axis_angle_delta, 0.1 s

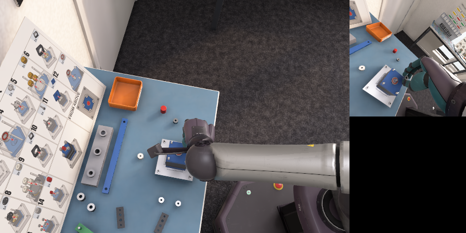R 429 -256 109, 0 1 -100, -29 -96 -1, 7, tips 16 35 125, 24 57 126, 6 58 125, -10 40 61, -21 40 55. Base. Camera 584 14 925, -15 -40 -91, -97 24 6

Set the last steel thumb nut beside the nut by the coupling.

position: 0.0 0.1 0.1; rotation: 0.00 -0.01 1.00 36.5; gripper: 0.0; thumb: 0.0 1.0 -0.3; index: -0.1 -0.4 -0.1; middle: 0.0 -0.2 -0.1; ring: 0.0 0.0 -0.3; little: 0.1 0.1 -0.2
base: 0.0 0.0 0.0
